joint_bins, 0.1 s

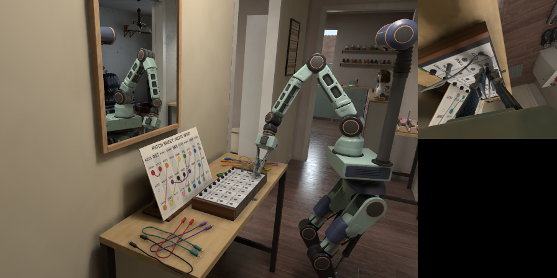R joints 27 31 22 125 53 23 -120, 487 76 893, 25 46 -85, -88 47 -1, 11. Torso joints 359. Base. Camera 622 1502 1450, 8 -96 -28, -99 -9 3

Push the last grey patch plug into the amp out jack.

129 130 129 128 129 127 126 0 128 128 128 128
